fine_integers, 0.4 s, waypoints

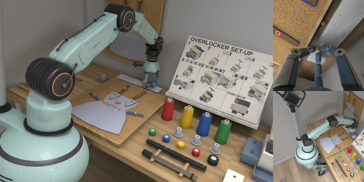R 613 -65 20, -1 0 -100, 100 -3 -1, 16, tips 0 -16 146, 14 8 147, -14 8 147. Base. Camera -525 -574 668, 78 40 -49, 50 -86 9
61343,-6506,1979,-22491,-21871,129,1555,0,-1589,14633,1365,773,14658,-1367,781,14667,0,0,0

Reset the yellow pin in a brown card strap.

61339,-6504,1974,-22490,-21870,132,0,0,-835,14640,745,461,14673,-744,435,14681,7,-1,0
